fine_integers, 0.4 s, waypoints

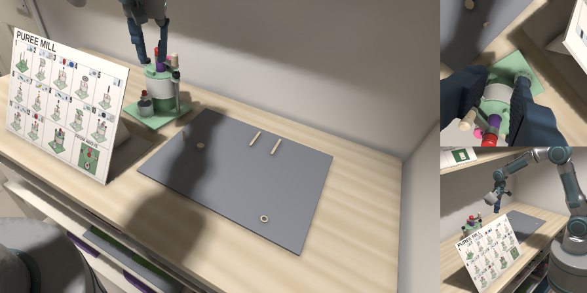R 540 151 267, 12 8 -99, -56 83 0, 29. Base. Camera 113 -322 546, 64 36 -68, 54 -84 6
53968,15118,26708,-8856,28688,611,2905,0,0,0

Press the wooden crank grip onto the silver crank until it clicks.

53741,15042,26164,-8877,28764,619,2905,-12,1,3
